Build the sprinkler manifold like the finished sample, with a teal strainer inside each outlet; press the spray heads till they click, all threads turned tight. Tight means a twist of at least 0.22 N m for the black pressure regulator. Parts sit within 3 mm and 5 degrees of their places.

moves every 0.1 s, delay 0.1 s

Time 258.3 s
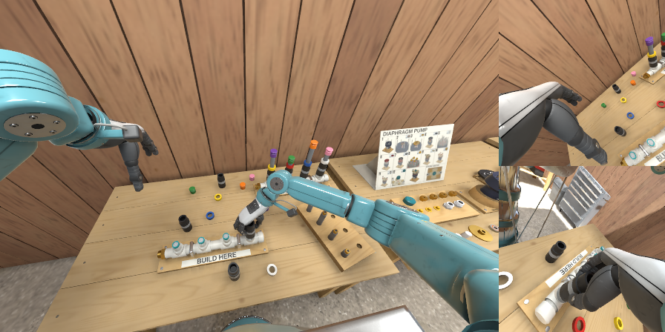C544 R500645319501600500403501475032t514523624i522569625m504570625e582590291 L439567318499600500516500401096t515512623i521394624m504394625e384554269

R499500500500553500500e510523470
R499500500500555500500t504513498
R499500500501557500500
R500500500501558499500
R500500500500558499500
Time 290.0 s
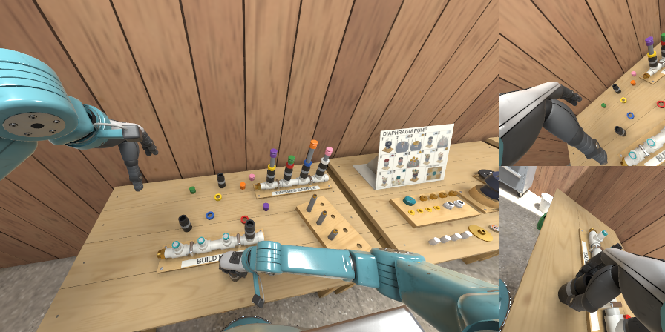C544 R485664290500600499407500536034t515519624i521568625m504569625e580605273 L439567318499600500516500401096t515512623i521394624m504394625e384554269

Rt501510499i500495499
Rm500496499
hold
Ri499494499
hold
R500499500
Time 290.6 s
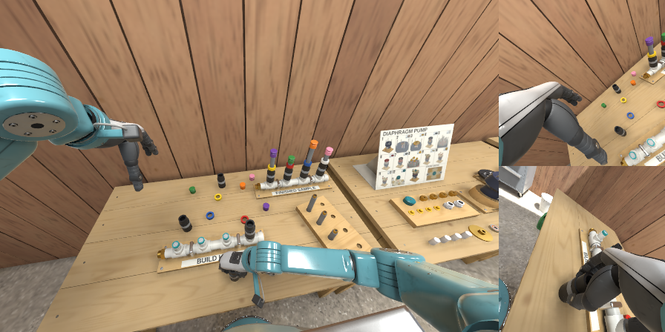C544 R485664290500600499407500536033t516521624i521569625m504569625e580605273 L439567318499600500516500401096t515512623i521394624m504394625e384554269

R500494500500498500500
R500487500500494500500
R499477501500484500500
R499468504500473500500
R499465506500465500500t500510498i500494499
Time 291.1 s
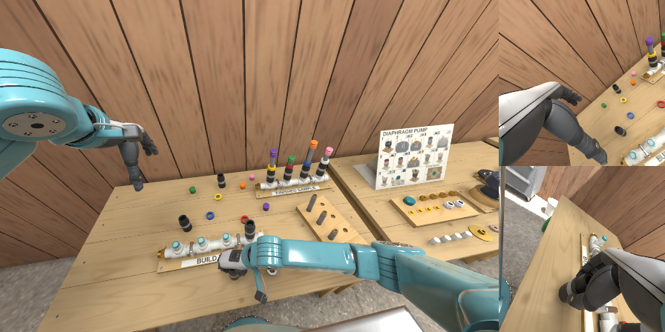C544 R485659290500600499403500525033t516521625i521568625m504569625e580602278 L439567318499600500516500401096t515512623i521394624m504394625e384554269

R498465508500460499500t500512498i500493499m501495499
R496468512500458499500t500513497i500492498
R495472516500458500500
R494476520499458500500m500495498
R492480524499458500500
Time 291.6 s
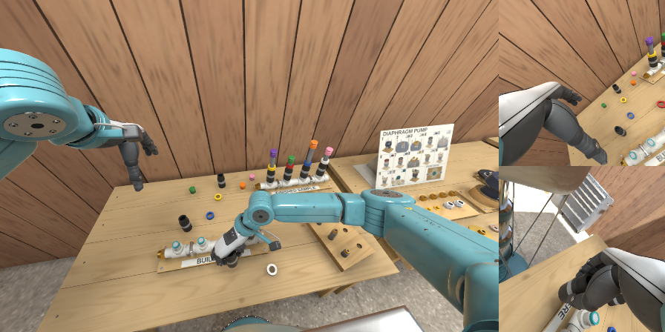C544 R484642295501600501410501456032t515521624i521568625m504569626e574583299 L439567318499600500516500401096t515512623i521394624m504394625e384554269

R490484529500458500500
R490488532500459500500
R489493532500464500500
R490498529500470500500
R494505519501481500500
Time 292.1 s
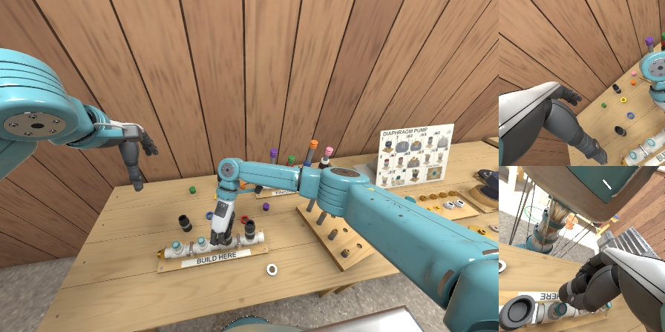C544 R479634311500600500464500407032t515521624i521568625m504568625e547574305 L439567318499600500516500401096t515512623i521394624m504394625e384554269

R498509509501491500500
R501508503
hold
hold
hold
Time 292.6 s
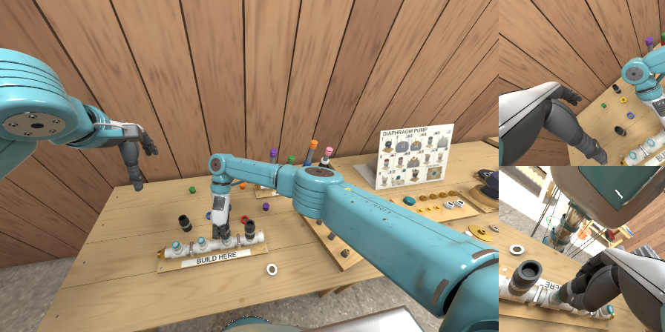C544 R478637316500600500481500402032t515521624i521568625m504568625e535572303 L439567318499600500516500401096t515512623i521394624m504394625e384554269

hold
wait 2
R500505500
R501511500
R501512499
R500511500
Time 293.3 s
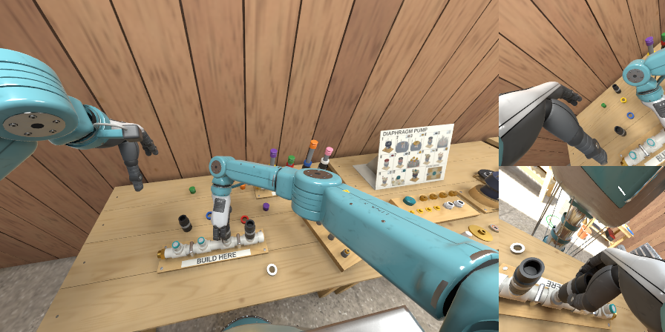C544 R478640316500600500481500402032t515521624i521568625m504568625e534573302 L439567318499600500516500401096t515512623i521394624m504394625e384554269

R500510500
R500509500
R500507500
R500506500500501500500
R500503500500507501500
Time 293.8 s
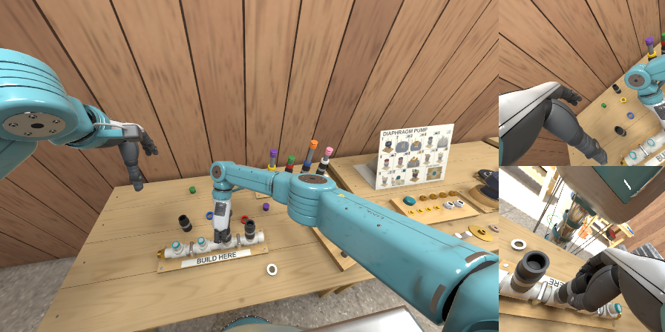C544 R478644316500600500481500402032t515521624i521568625m504569625e532575300 L439567318499600500516500401096t515512623i521394624m504394625e384554269

R500502500500516501500
R499502500500527500500e535508507
R499502500500537500500
R499503500500548500500
R499503500500555501500
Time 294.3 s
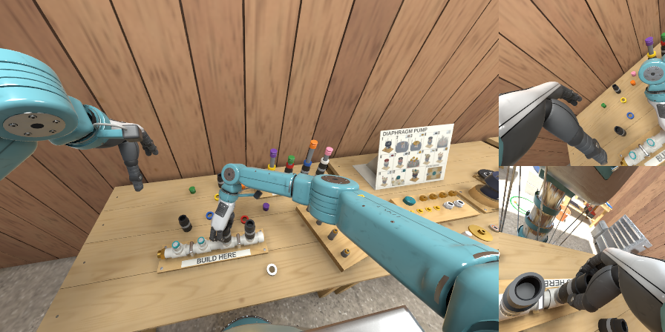C544 R478644316500600501440501420032t515521624i521568625m504569625e545578303 L439567318499600500516500401096t515512623i521394624m504394625e384554269

R499502501500554501500e550506497
R499502501500550501500t502513498e539506493
R499503501500548501500e528515487
R499503500500547501500
R499503500500548501500
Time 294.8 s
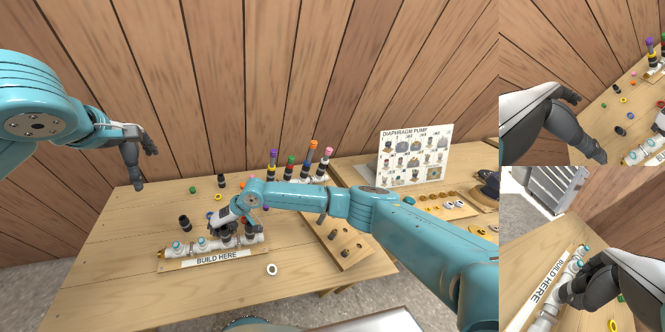C544 R477645316500600501400500501032t516521624i521568625m504568625e568584300 L439567318499600500516500401096t515512623i521394624m504394625e384554269

R499502501500550501500
R499502502500554501500
R499502502501558501500
R500502502501560500500e463528472
R500502502501560500500
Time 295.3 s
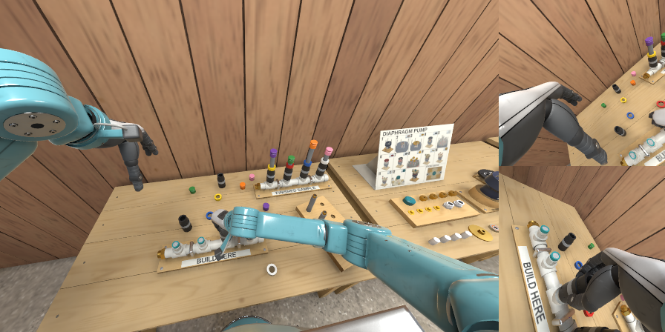C544 R477645316500600501444499583032t515521624i521567625m504568625e565599286 L439567318499600500516500401096t515512623i521394624m504394625e384554269

R500502502501560500500e448514477
R501502502501560500500e446504484
R501502501501551500500e454493496
R501501500501538500500e467487503
R501501500501523500500
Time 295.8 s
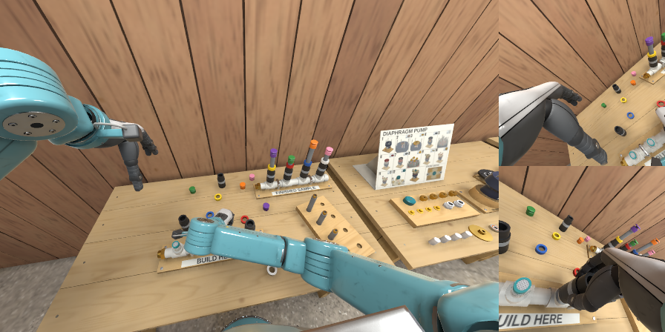C544 R477645317501600501538499592032t515521624i521567625m504568625e540604278 L439567318499600500516500401096t515512623i521394624m504394625e384554269

R500501500500510500500
hold
hold
R500502499500499500500t502509498i499495499m500497499e503498505
R500502499500496501500t500502500i500499500m500499500e507497508
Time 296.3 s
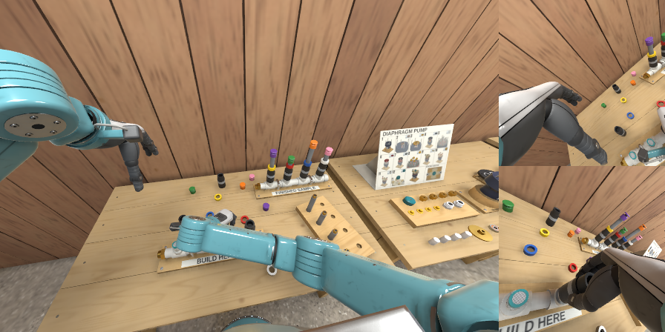C544 R477645317501600501551499586032t515521624i521567625m504569625e535602278 L439567318499600500516500401096t515512623i521394624m504394625e384554269

R500502499499490501500t500499500i500501500m500501500e513497511
R500502498499483500500t500498500i500501500m500501500
R500501499500473500500t500498500i500501500m500502500
R500500499500463500500t500497500i500502500m500502500e536495516
R500500499500454500500t500497500i500506500m500506500
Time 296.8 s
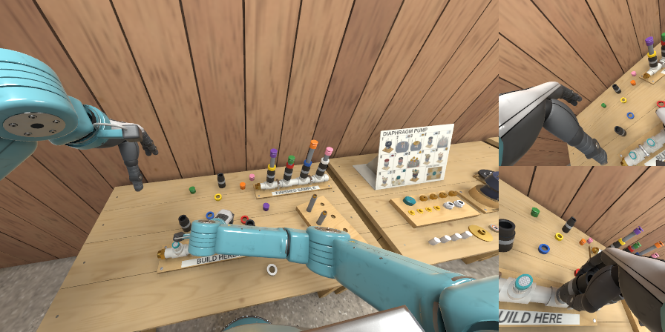C544 R477645317500600501521499598037t515519624i521570625m504571625e543600283 L439567318499600500516500401096t515512623i521394624m504394625e384554269

R501500499499449500500t500498500i500506500m500505500
R501500499499446500500i500504500
R501499499499445500500
R501499500499445500500t500501500
R501499500499446500500
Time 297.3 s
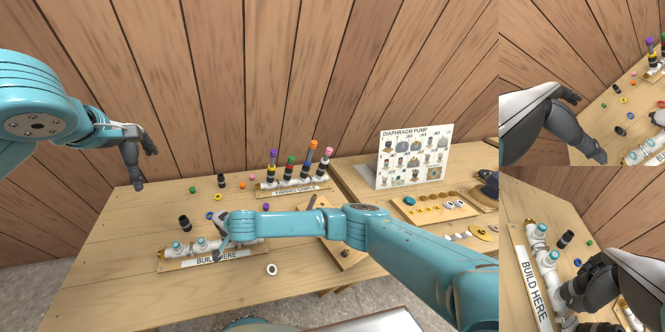C544 R477646316501600500432501573045t515517624i521576626m504576625e565592293 L439567318499600500516500401096t515512623i521394624m504394625e384554269

R500499501499451501500
R500499501499456501500
R501499502499461501500
R500499503500464500500
R500499502500463500500
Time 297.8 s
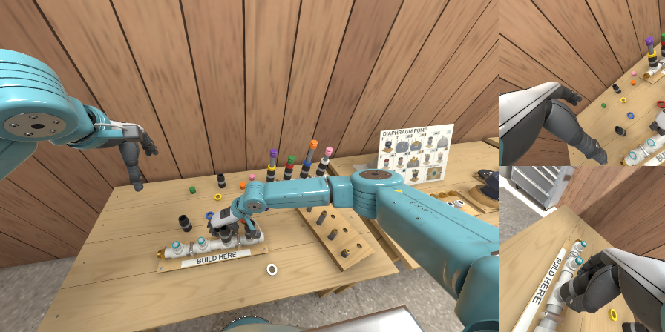C544 R478646316501600500400501498044t515518624i521576626m504577625e569576304 L439567318499600500516500401096t515512623i521394624m504394625e384554269

R500499500500461500500
R500499500499463500500
R499500500499468500500
R499500499500479500500
R500500499500491500500
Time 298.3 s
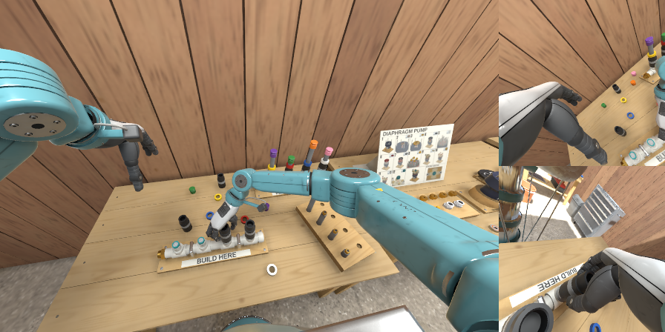C544 R478645316500600500420500440044t515518624i521576626m504577625e557575305 L439567318499600500516500401096t515512623i521394624m504394625e384554269

hold
hold
R500500501
Re501504498
Re502513493
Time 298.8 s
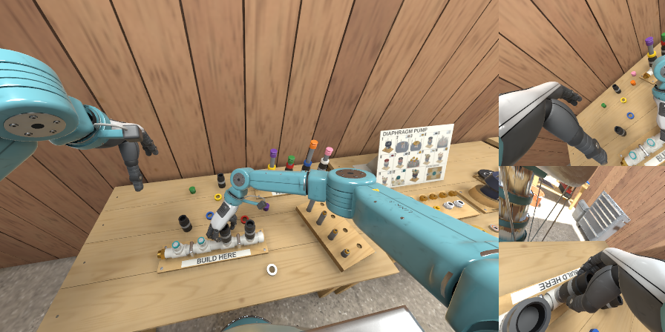C544 R478645316500600500423500437044t515518624i521576626m504577625e555576305 L439567318499600500516500401096t515512623i521394624m504394625e384554269

R500500499e501520489
Re499522487
Re497522486
Re496521485
Re494520485
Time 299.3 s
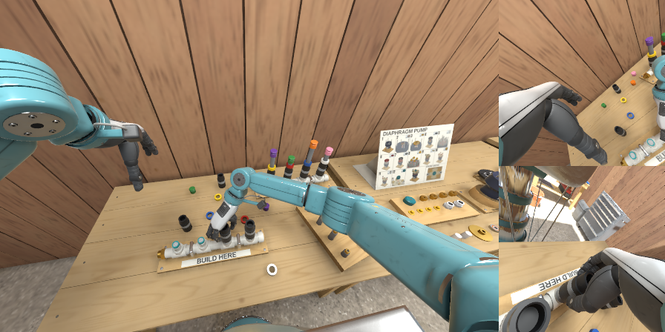C544 R478645316500600500422500437044t515518624i521576626m504577625e555585299 L439567318499600500516500401096t515512623i521394624m504394625e384554269

Re492519484
Re490518483
Re489516483
hold
hold
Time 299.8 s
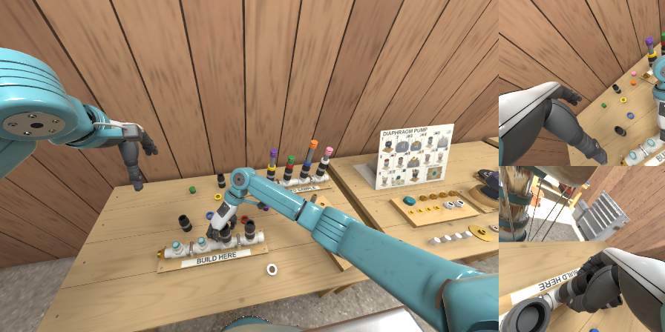C544 R478645316500600500422500437044t515518624i521576626m504577625e550595291 L439567318499600500516500401096t515512623i521394624m504394625e384554269

R500500501
hold
hold
R500499500500501501500t500503500i500496500m500497500
R500499499500502501500t500505500i500495500m500495500
R500499499500503500500i500495500m500495500
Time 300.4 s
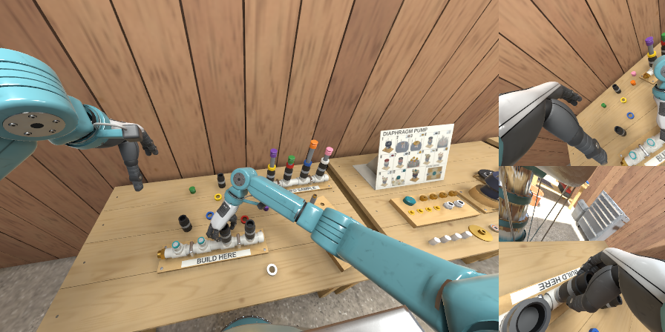C544 R478645316500600500422500438041t515519624i521574626m504575625e550595290 L439567318499600500516500401096t515512623i521394624m504394625e384554269

R500500499500504500500t500504500i500494500m500495500
R500500499500511500500t500499500i500494500m500495500
R500500499500521500500i499500500m500495500e513514486
R500501500500534500500t501506499i499497499m500499499
R500501501500545500500t501512498i500495498m500499499
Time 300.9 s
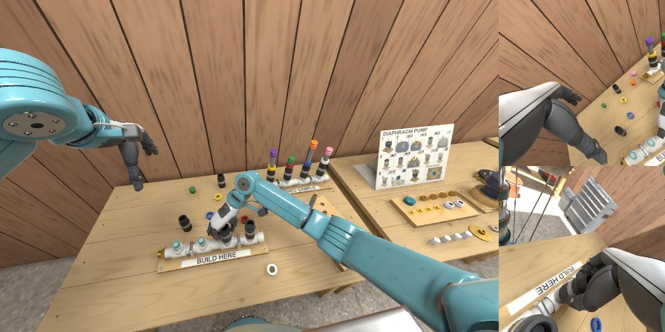C544 R478645315500600500409500458035t515520624i521570626m504569626e553599287 L439567318499600500516500401096t515512623i521394624m504394625e384554269

R500501501500549500500t501515497i500491498m501497498e521520472
R500500500500550500500e515518472
R499500500500551500500m500495499e508514475
R499500500500551501500t502512498i499490498
R499500500500550501500e485514472
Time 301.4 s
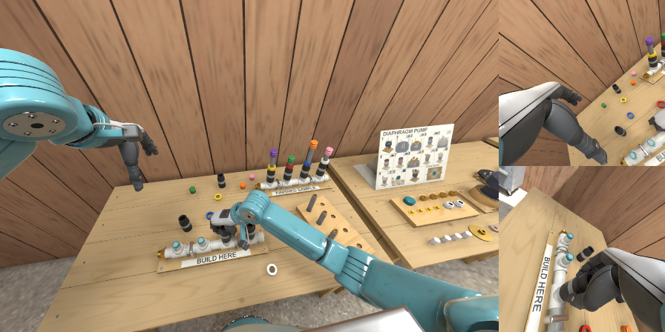C544 R478645316500600500411500546032t514523624i522570626m504570625e562609273 L439567318499600500516500401096t515512623i521394624m504394625e384554269

R499500500500550500500e476511476
R499500501500550499500
R500500501500548499500e463503480
R500500500500541500500e472497495
R500500500500531500500e481494506
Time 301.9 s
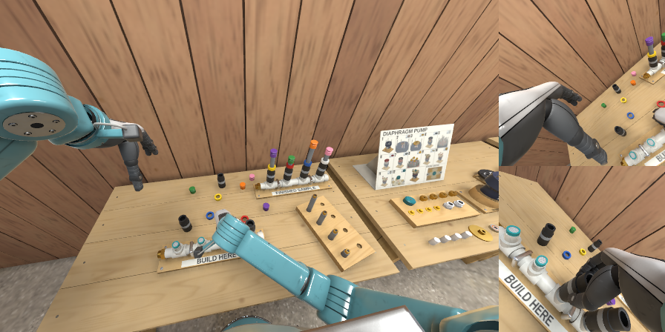C544 R477645316499600500480500598032t515523624i521569626m504570626e548614260 L439567318499600500516500401096t515512623i521394624m504394625e384554269

R500500500500518499500
hold
hold
hold
R500500499500498500500t501509498i500493498e505499506
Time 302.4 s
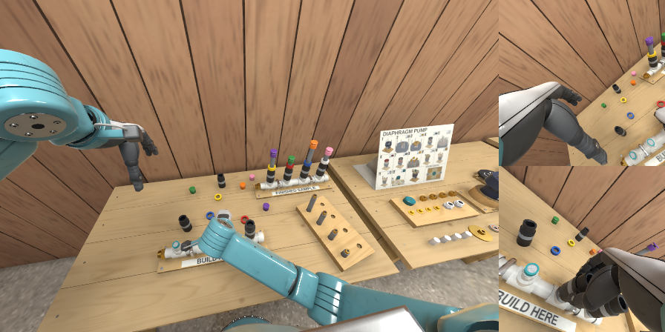C544 R477645316500600500502500600032t515523624i521569626m504570626e542613261 L439567318499600500516500401096t515512623i521394624m504394625e384554269

R500500499500496500500t500503500i500498500m500499500e509499510
R500500499500490500500t500499500i500501500m500501500e514498513
R500500499500483500500t500499500i500501500m500501500
R501500499500473500500t500498500i500501500m500502500
R500500499499464500500t500497500i500502500m500502500e534494520
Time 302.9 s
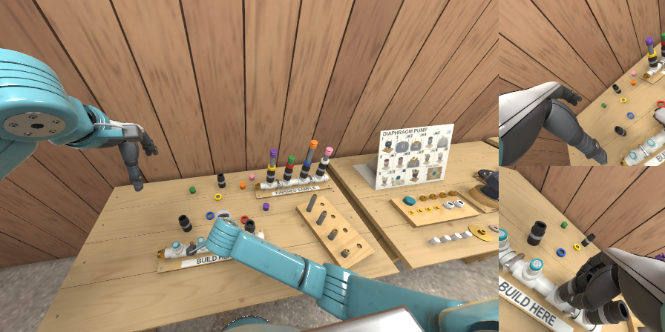C544 R477645316500600501482499598035t515521624i522572626m503572626e548612266 L439567318499600500516500401096t515512623i521394624m504394625e384554269

R500500500499455500500t500495500i500506500m500505500
R501500500500450500500t500497500
R501500500500448500500i500503499m501502499
R501500500500448500500i500500499
R501499501499449501500
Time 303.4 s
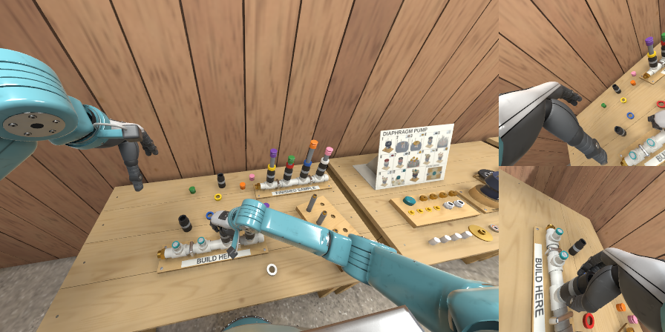C544 R477645315501600501413500550044t515518624i522577625m504576625e566605279 L439567318499600500516500401096t515512623i521394624m504394625e384554269

R501499501499450501500
R501499501499450500500
R500499501500449500500
R500499501500448500500
R500499501499448500500
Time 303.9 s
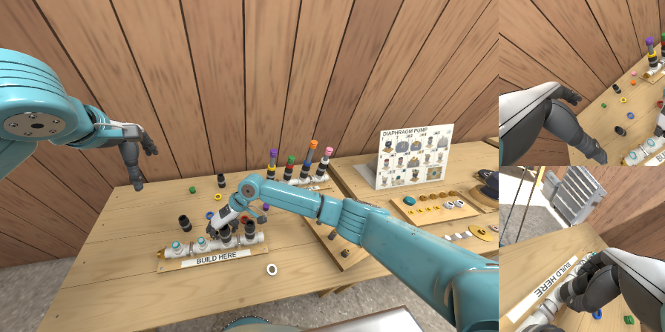C544 R478645316500600501408501460044t515517624i522577625m504576625e563591295 L439567318499600500516500401096t515512623i521394624m504394625e384554269

R500499500499448500500
R500499500500449500500
R500499500500457500500e449476502
R500500500500468500500
R501500501501482500500
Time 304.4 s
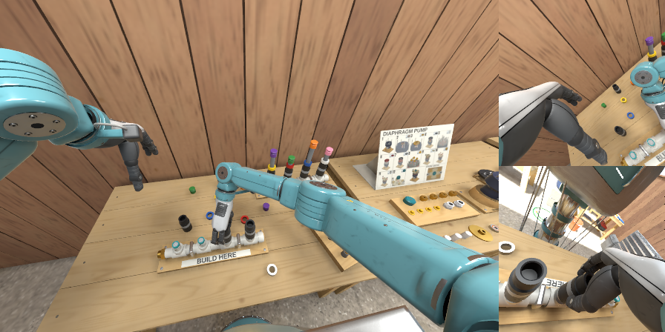C544 R478645316500600500471500404044t515517624i522577625m504576625e537580300 L439567318499600500516500401096t515512623i521394624m504394625e384554269

Re492494501
hold
hold
R499501501500501500500t500503500i500498500m500498500
R499501501500503500500t500505500i500496500m500496500
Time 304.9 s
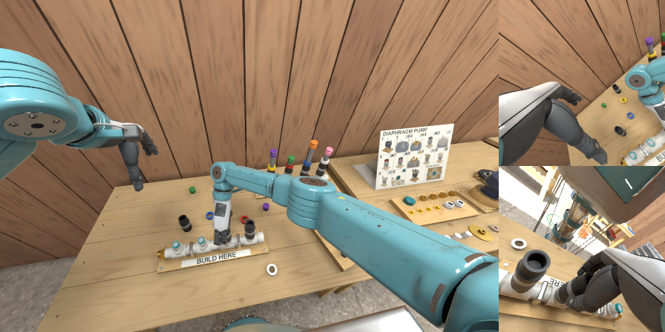C544 R478645316500600500481500402044t515517624i522577625m504576625e532576300 L439567318499600500516500401096t515512623i521394624m504394625e384554269

R499501500500503500500t500505500m500496500
R500501500500504500500t500505500i500496500m500496500
R500500500500511500500t500499500i500496500m500496500
R500500499500521500500i500496500m500496500e529506507
R501501499500536500500i500501500m500496500
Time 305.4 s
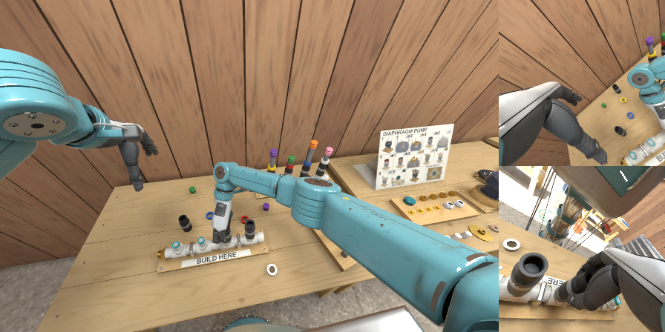C544 R478645316500600500468500405035t515520625i522571625m504570625e535577300 L439567318499600500516500401096t515512623i521394624m504394625e384554269

R500501500500548500500t500504499i499500500m500501500
R500500500500554500500t501510498i499497499m500499499
R500500500500554500500t501514498i499493499m500497499
R499500500500551501500t502513498i500492499m500495499
R499500499500547501500m500494499
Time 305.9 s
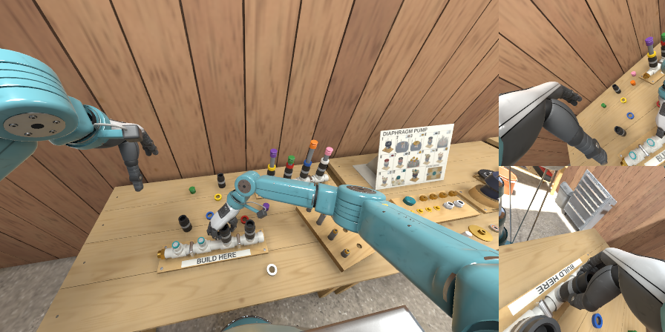C544 R478646316502600501406502465033t515523624i521571625m504571625e561584300 L439567318499600500516500401096t515512623i521394624m504394625e384554269

R499500499500545501500i500491498m500494498
R499500499500546501500
R499500499500549501500i499492498
R499500500500553501500
R499500501500555500500
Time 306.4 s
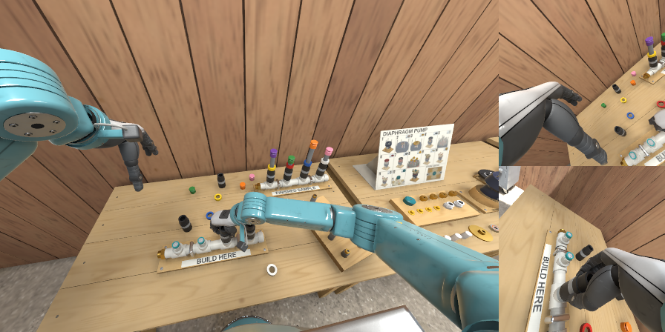C544 R477645316500600500413500549032t514523624i521570625m504570625e571592292 L439567318499600500516500401096t515512623i521394624m504394625e384554269

R499500501500556500500e468526475
R499500501501556500500e460518480
R499499501501555499500
R499499500500547499500
R500499500500536499500
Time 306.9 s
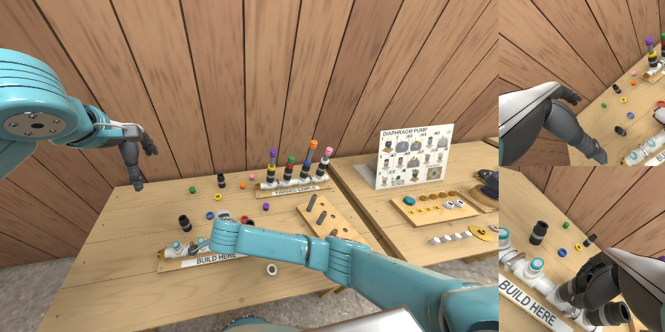C544 R477645316500600500493500600032t514523624i521570625m504570625e554605279 L439567318499600500516500401096t515512623i521394624m504394625e384554269

R500499500501521499500
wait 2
R500499499500500500500
hold
Rt501508499i500495499m500497499
R500499500500498500500t500501500i500499500m500499500
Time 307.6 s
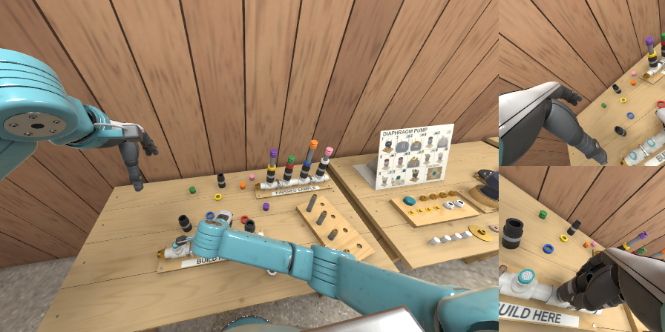C544 R477646316500600500519500598032t515523624i521570625m504570625e544606275 L439567318499600500516500401096t515512623i521394624m504394625e384554269

R499499500500495500500t500499500i500501500m500501500
R499499499500488500500t500498500i500501500m500501500
R500500499500480500500t500498500i500502500m500502500e520497511
R501501500500470500500t500497500i500503500m500502500
R501501499500461499500t500496500i500503500m500504500
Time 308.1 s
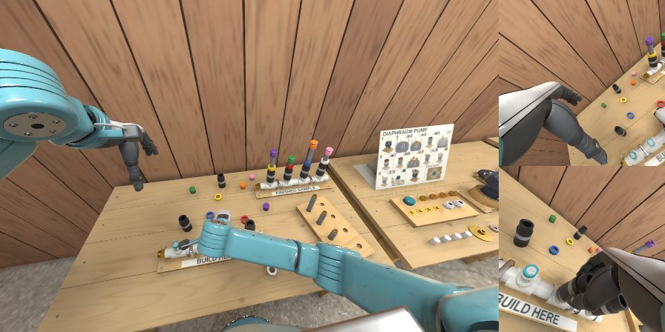C544 R477645316500600501502499600037t515521625i521572625m504572626e549606277 L439567318499600500516500401096t515512623i521394624m504394625e384554269

R501500499500454499500
R501500499499451500500i500502500e538479524
R501500500499449500500
R501500500499449500500t501500500
R501500500499451500500
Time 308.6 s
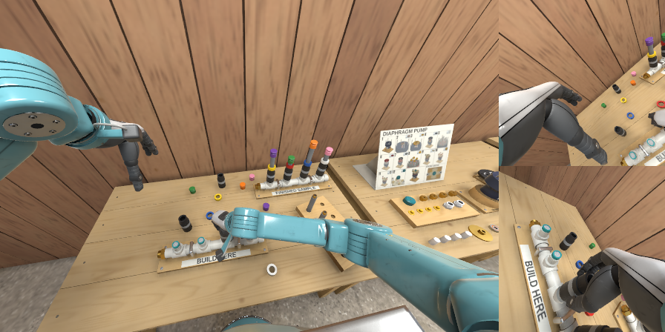C544 R477645316501600501427500568044t514517625i521576625m504576626e567597288 L439567318499600500516500401096t515512623i521394624m504394625e384554269

R501499500499454501500
R501499501499457501500
R501500502499459500500
R500500502499459500500
R500499501499457500500
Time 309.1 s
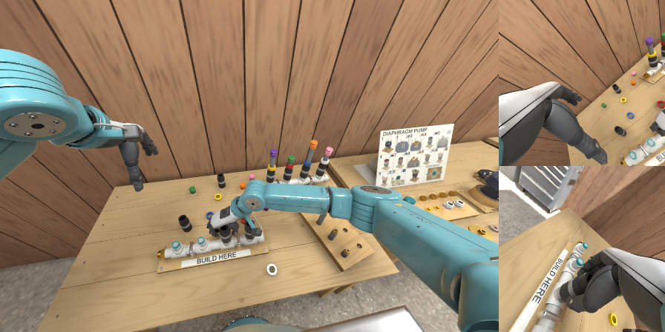C544 R478645316501600501400501492044t515517625i521576625m504576626e568583300 L439567318499600500516500401096t515512623i521394624m504394625e384554269

R500499500500453500500
R500500499500450500500
R500499500500449500500
R500499500500452500500
R500499501500460500500
